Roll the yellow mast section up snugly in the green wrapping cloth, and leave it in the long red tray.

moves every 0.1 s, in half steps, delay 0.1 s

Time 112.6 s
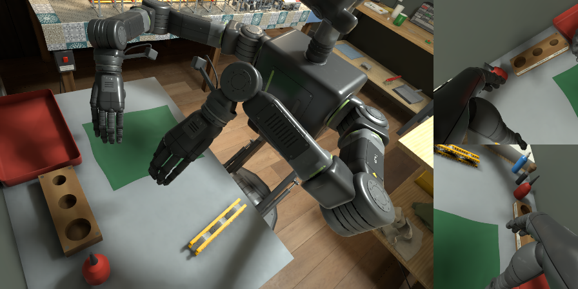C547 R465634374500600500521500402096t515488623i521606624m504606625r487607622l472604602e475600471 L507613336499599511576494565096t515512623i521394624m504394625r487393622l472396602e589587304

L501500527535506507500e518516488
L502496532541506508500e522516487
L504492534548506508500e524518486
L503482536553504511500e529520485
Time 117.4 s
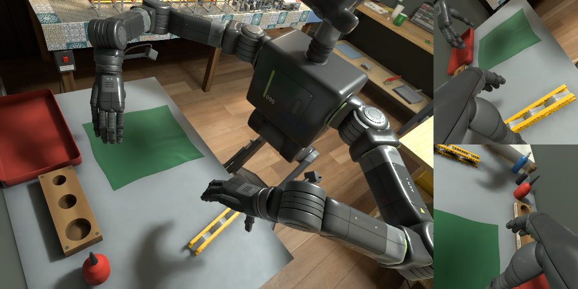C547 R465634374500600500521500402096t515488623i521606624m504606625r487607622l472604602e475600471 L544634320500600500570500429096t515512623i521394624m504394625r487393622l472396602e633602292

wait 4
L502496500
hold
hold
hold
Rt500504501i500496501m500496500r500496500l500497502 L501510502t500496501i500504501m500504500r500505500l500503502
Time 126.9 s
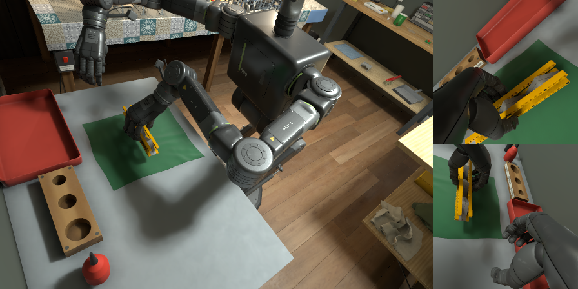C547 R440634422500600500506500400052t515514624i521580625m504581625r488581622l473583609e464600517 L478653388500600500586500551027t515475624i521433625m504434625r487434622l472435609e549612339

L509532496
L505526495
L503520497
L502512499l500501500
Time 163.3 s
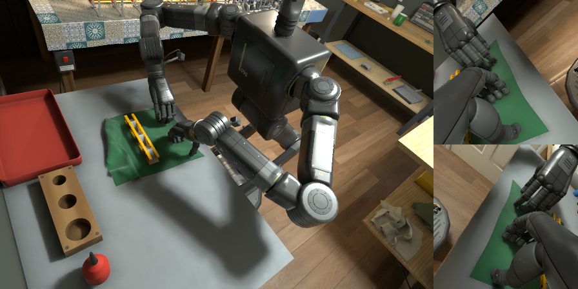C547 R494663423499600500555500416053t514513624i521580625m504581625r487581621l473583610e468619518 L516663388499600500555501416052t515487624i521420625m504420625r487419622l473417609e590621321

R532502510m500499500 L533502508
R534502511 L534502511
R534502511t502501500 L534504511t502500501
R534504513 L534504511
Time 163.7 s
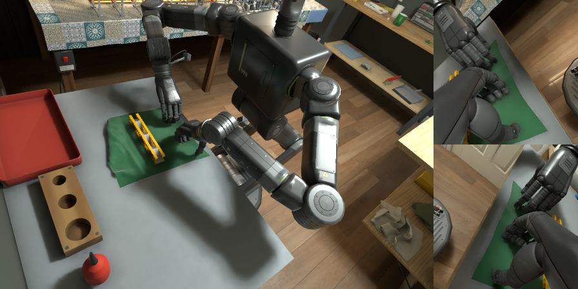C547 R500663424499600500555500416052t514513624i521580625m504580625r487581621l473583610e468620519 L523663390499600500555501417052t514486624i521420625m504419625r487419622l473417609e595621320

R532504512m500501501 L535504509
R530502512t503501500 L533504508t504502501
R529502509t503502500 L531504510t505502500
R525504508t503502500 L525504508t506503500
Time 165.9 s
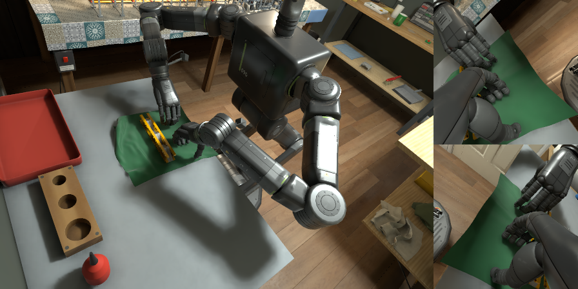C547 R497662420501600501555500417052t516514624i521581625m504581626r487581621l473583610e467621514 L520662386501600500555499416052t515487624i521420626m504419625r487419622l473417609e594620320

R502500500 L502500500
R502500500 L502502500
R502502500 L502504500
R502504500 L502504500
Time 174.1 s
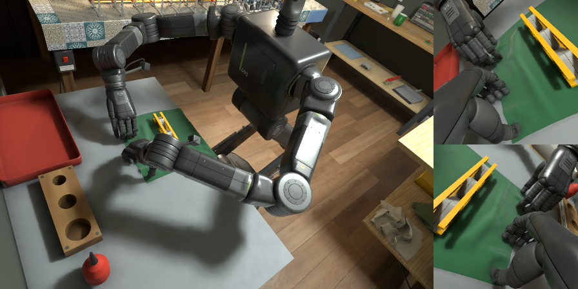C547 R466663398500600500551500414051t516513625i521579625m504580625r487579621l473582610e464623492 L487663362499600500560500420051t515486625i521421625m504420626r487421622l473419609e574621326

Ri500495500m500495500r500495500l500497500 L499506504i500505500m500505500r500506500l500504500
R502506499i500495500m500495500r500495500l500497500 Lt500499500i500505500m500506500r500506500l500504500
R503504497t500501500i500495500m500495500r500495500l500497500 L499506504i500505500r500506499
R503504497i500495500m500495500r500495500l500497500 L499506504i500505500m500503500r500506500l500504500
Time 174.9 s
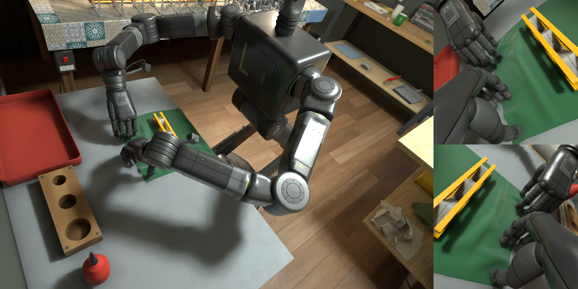C547 R467662396500600500551500414045t515511625i521568626m504573625r487567621l472574610e464623491 L486663363499600500560500420047t515489625i522430626m504425625r488435622l472428609e573621327

R502506499i500494500m500494500r500495500l500496500 L499506504i499507500r500505500l500505500
R502506499i500493500m500494500r500495500l500495500 Li500508499r500506500l500506500
R502506500i500493500m500494500r500495500l500495500 L500506502t501492499i500505498m500502499r500496500l500502500
R502506500i500492499m500494499r500495500l500494500 Lt501484498i500508497m500505499r500495500
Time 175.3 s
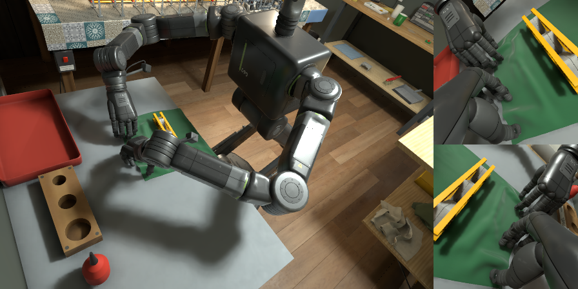C547 R468662395500600499551499414040t515511625i521563626m504568626r487561622l472569610e464623491 L485662364499600500560501420043t515488625i521435626m504424625r487442622l472434610e572621327

Ri499491499m500494500r500495500l500494500 L501506502t502478497i499511497m500507499r500495500
R501506502i499491499m500494500r500495500l500494500 L499504506t501479496i499509497r500499500l500501500
R501506502i499497499m500495500r500495500l500494500 Lt501481496i499507498m500505499r500503500l500503500
R501506502m500494500r500495500l500494500 L499504506t501489497i500506499m500505499r500505500l500505500
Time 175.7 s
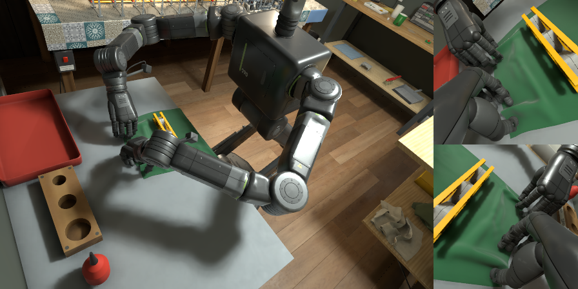C547 R468662394500600499551499414033t515512625i521558627m504561626r487555622l472562610e464623490 L485663364500600500560500420018t516471623i521445623m504431624r487437622l472435610e572621327

Rm500494500r500495500l500494500 Li500505500m500504500l500505500
Ri500498499m500494499r500495500l500494500 L501504502m500504500r500504500
Rt500512499i500495499m500497499r500501500 Lt500495499i500505499m500504500r500503500l500503500
Rt500520497i500491497m500495497r500501500 L502506500t500493499i500506499m500505500r500503500l500503500
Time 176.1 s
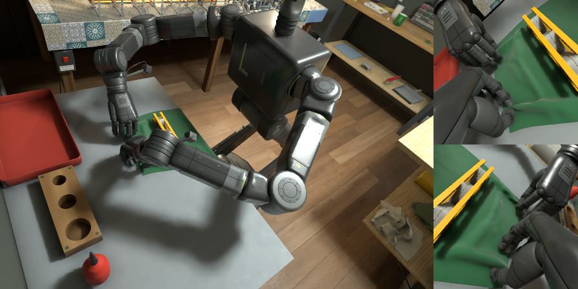C547 R468662394500600499551499414030t515513625i521557626m504558626r487548622l472554610e464623490 L484663365499600500560501420006t516464621i520449623m504435623r487442622l472441610e571621327

Rt501525495i499488496m500493497r500501500l501498499 Lt500492498i500506498m500505500r500503500l500503500
Rt501519496i499490497m500492497r500498500l501497500 Lt501491498i499507498m500505500r500503500l500503500
Rm500492498r500497500 Lt501490497i499508498m500504500r500504500l501503500
Rt501510498i500492498m500493499l500498500 Lm500503500l501503500
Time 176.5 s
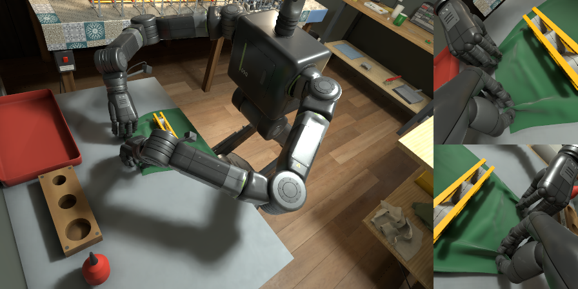C547 R468663394500600500551500414001t516534622i520548624m504552624r487548622l472550610e464623490 L484663365499600500560501420004t516464622i521450624m504441624r487447622l472445610e571621327

Rt501511497i500491497m500494499 Lt501488496i500509497m500503499r500503499l500503500
Rt501512496i500490496m500495499 Lt501487496i499510497m500503500r500503499l500503500
Rt501513496i499490496m501495499 Lt501486496
R501500502502500500500 L506506501i499510496m500502500r500502500l500502500
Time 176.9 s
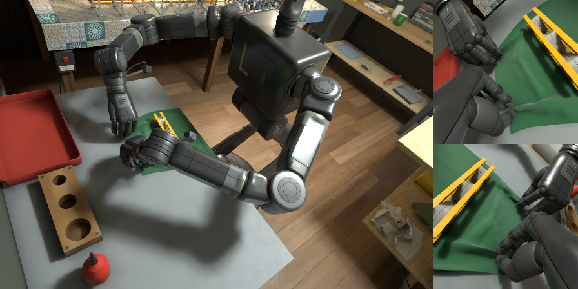C547 R468663395500600500550500414000t515534622i521547624m504547624r487547622l473549609e464623490 L484663365499600500560501420002t515465623i521452625m504444623r487450621l472448610e571621327

R503494503t501514496 L506500501t502484495i500510495m500502499r500502500l500503500
R505486503t502515496m500496499 L507490504i500511495
R509474504 L509478506500500498500m500502500
R511466505t502516495 L510466509
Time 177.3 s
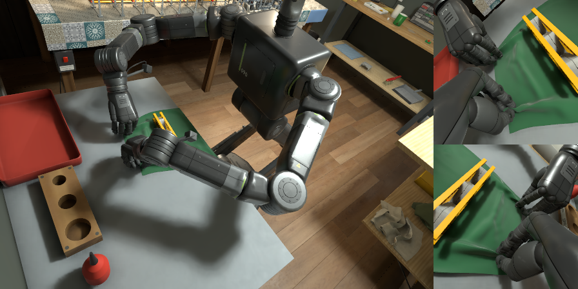C547 R469662395500600501551501414000t515534623i521546624m505545624r487547622l472549609e464623490 L485663365500600500560500420000t514462623i523452625m504446623r487453621l472451610e572621327

R511466505 L510464509i495510496
R511472505 L509470506t503487496m500502500
R507480504 L507478504
R503488503 L503488503i498511495m500503499
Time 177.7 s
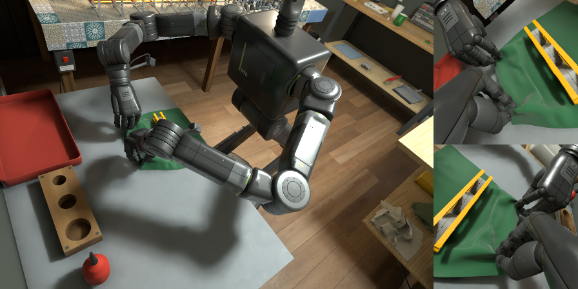C547 R471656396500600500551501414000t515535623i521547624m504545625r487547622l472549609e463620490 L487656367500600500560500420000t512461622i522452625m504447624r487453621l472451610e572618326

L501494502
R502496500 Lt505487495
Lt505487495
hold
hold
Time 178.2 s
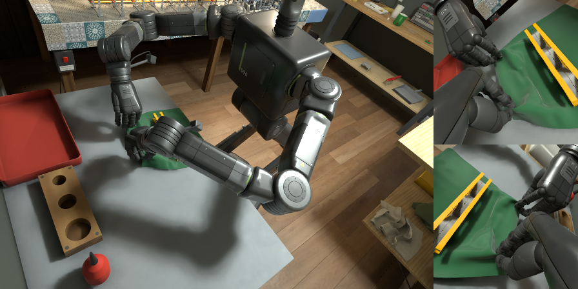C547 R471654396500600501550501414000t515535623i521547624m504545625r487547622l472549609e463619491 L487654367500600500560500420000t512460622i522452625m504447624r487453621l472451610e572618326

hold
R496500499 L496498499
R487500495 L487500495
R476500490 L474500489
R465502485 L465502485
R459502481 L459502481498500500500
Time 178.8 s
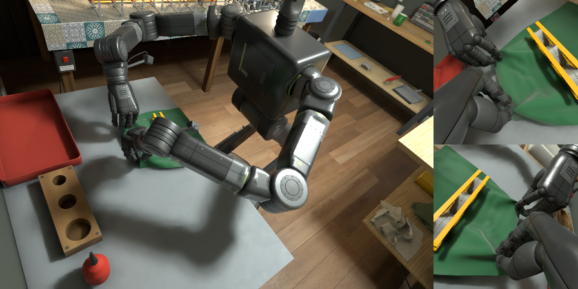C547 R468654395500600501551501414000t515535623i521547624m504545625r487547622l472549609e463619489 L484655366500600500560500420000t512460622i522452625m504447624r487453621l472452610e570618327

R457502481 L457502481
R457502481 L457502481
R455502482 L457502481
R457500481 L459500483
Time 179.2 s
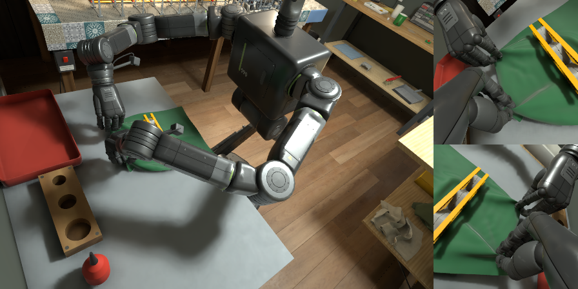C547 R459655390500600501551500414000t515535623i521547624m504545625r487547622l472549609e463619483 L474656361501600500560499420000t512460622i522452625m504447624r487453621l472452610e562617331

R461502484 L461500484
R472502489 L472500489
R484498492 L483500494
R493496496 L493498496
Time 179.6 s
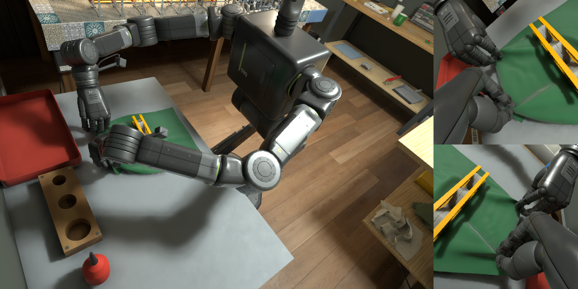C547 R450656387500600501551500414000t515535623i521547624m504545625r487547622l472549609e464618476 L466657358501600500560499420000t512460622i522452625m504447624r487453621l472452610e554616336

hold
hold
hold
R507492504497500505500 L509492504497500505500e511494488
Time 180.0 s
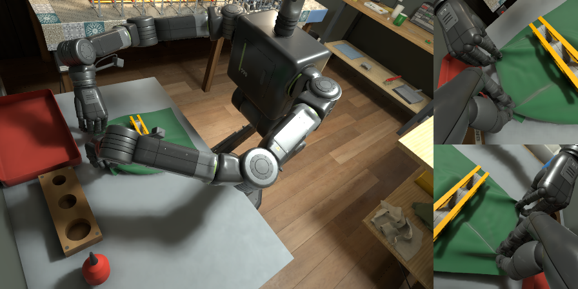C547 R449656386500600501551501414000t515535623i521547624m504545625r487547622l472549609e464617475 L465656357501600500560499420000t512460622i522452625m504447624r487453621l472452610e553615337

R516486510495500511500e493494529 L518484511493500511500
R528476520489500518500 L530472518487500517500
R537468524483500525500 L541464525483500525500
R545464528482500530500 L549460527480500530500
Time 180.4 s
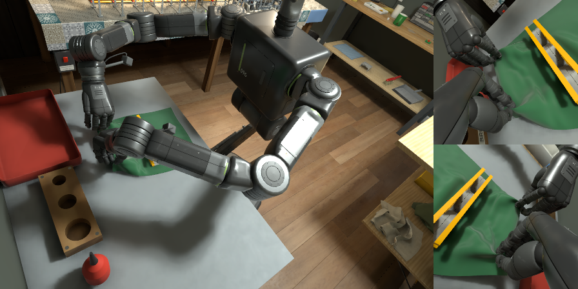C547 R453652389487599493550500414000t515535623i521547624m504545625r487547622l472549609e462617486 L470652360488599491560500420000t512460622i522451625m504447624r487453621l472452610e563615330

R546464528481500532500 L550462529480500530500
R546468528481500532500 L548466529478500529500
R545472528479500532500 L546468528478500529500
R546476528479500532500 L548474531478502529500
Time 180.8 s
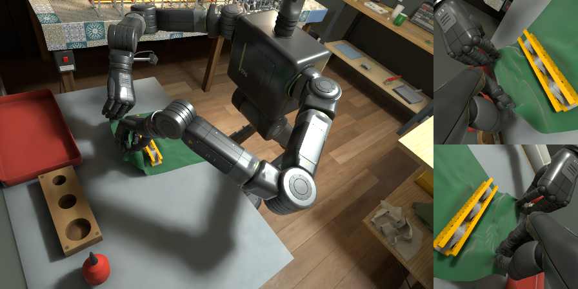C547 R461646394466592481550501413000t515535623i521547624m504545625r487547622l472549609e462616496 L478645365469592477560500420000t512460622i522451625m504447624r487453621l472452610e573614325

R548482529481500532500 L552482532478502531500
R552492530481500532500 L556492533478500529500
R554502532482498530500 L557502535479500528500
R552510532485498527500 L554512532481500524500
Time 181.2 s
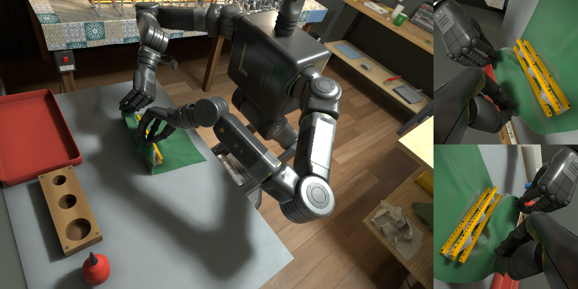C547 R472642400444576467550500414000t515535623i521547624m504545625r487547622l472549609e465619509 L490642372448576461560500420000t512460622i522451625m504447624r487453621l472452610e586617321

R546518528488500522500 L548518529484500521500
R542522523492502516500 L541522525488500515500
R534522519493500511500 L536524522491500510500
R525516515496500507500 L527520517495500505500e514514503
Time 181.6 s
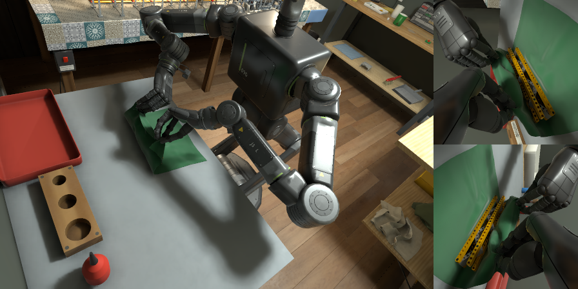C547 R480646405435566462550500414000t515535623i521547624m504545625r487547622l472549609e468624513 L498645377440566455560500420000t512460622i522451625m504447624r487453621l472452610e591622321

R516512510 L518512511497500503500
hold
R503502503
L502498500
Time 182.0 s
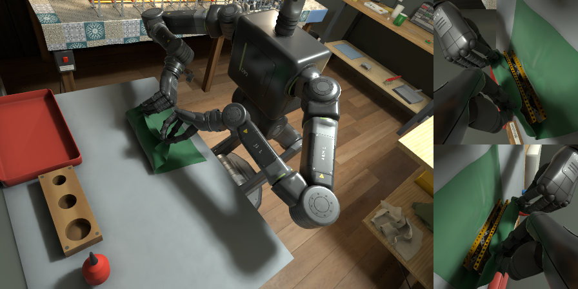C547 R482648407434565462550500414000t515535623i521547624m504545625r487547622l472549609e470627515 L500648378438564454560500420000t512460622i522451625m504447624r487453621l472452610e593624322

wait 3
Rt501512496i499494497m500500499r500503500l499503501 Lt504491497i498508497m500500499r500497501l499497500
Rt501499500i500509502m500513501r499515502l497512502 Lt503505500i500492501m500489501r499485502l497487502
Rt500484501i500527502m500529501r499526502l498524501 Lt503521502i500475501m500480502r499476502l498475501
Rt500479501i500531502m500532501r499533501l501528499 Lt504526502i500471500m500476501r500475500l500474500
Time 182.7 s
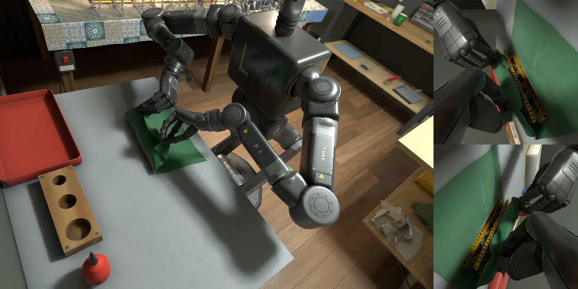C547 R482648407434565462550500414002t515534623i521549625m504552625r487556623l470556611e470627515 L501648378439564454560500420002t512462622i521449626m504441624r487444623l470443611e593624322

Rt500481501i500524499m500521500r501521498l502518499 Lt501522501i500476499m500484500r501485499l503480498
Ri500513498m500510499r501508498l501510499 Lt500511500i500488498m500491499r501490499
Rt500497500i500505499r501501498l501505499 Lm500497500r501494499l502494499
Lt500501500
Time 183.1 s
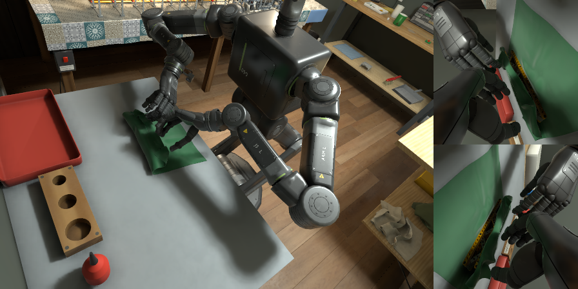C547 R482648407434565462550500414050t515514625i521578626m504579625r487581622l472579610e470627515 L501648378439564454560500420050t515486624i521421626m504421625r487424622l472420610e593624322

hold
hold
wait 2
R495486503500498498500t500506500i500495500m500495500r500495500l500495500 L494490500503504497500t500494500i500505500m500505500r500505500l500504500
R487476503504498493500 L486478498506510493500
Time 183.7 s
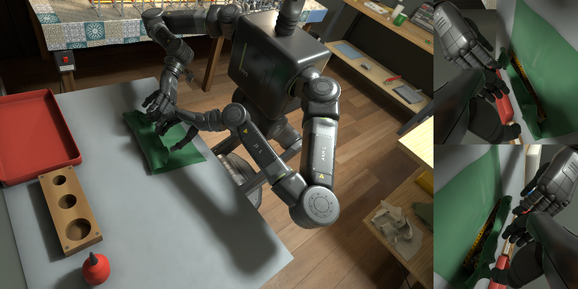C547 R482648407434565462550500414052t515513624i521580626m504580625r487581621l472583609e469626516 L500648379439565455559500419052t515487624i521420625m504420625r488420622l473417609e593624322

R470468496508498485500t500506500i500495500r500495500l500495500 L469470490510512486500i500505500m500505500r500505500l500504500
R456468485511498480500t500504500i500496500m500496501r500496500l500496500 L454472480513512481500t500496500i500504500m500504500r500504500l500504500
R441478471514498477500t500504499m500499500 L438480470516508477500t500499500i500501500m500501500l500504500
R434494460515498473500t500501500m500499500 L431494464517504473500t500493499i500503500m500502500
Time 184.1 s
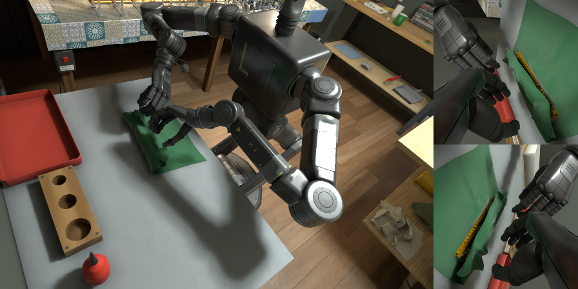C547 R476643406441572465552500414040t515520625i521574626m504575625r487575621l472577609e467620515 L494643377442573463553500415041t515481624i521426625m504426625r488426622l473422609e589617320

R440514462515500473500t500503500i500497500m500498500 L439514466517502473500t500501500i500499500m500500501
R454532470515500473500t500508499i500495499m500497500e490494460 L453532474517500475500t500494500i500503500m500502500
R483542487514500477500t500499500i500500499m500498500 L480542489514500479500t500501501i500500501m500501500
R504540501511500482500t500497500i500502500 L503540503511500482500t500495500i500503500m500502499
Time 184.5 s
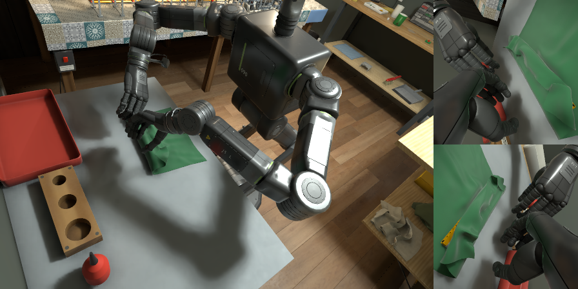C547 R464647398457586474552500415032t515524624i521570625m504573625r487573621l472575609e464616506 L482647370457587474552500414036t515478624i521427625m504427626r488427622l473425609e579613322

R529528516507500487500 L527526517508500485500t500502500i500499500m500500499
R541510525504500491500 L543512525507500489500m500499500
R548502529504500493500 L550502529504500493500i500499500m500499500
R550502529506500491500 L550502529504500491500
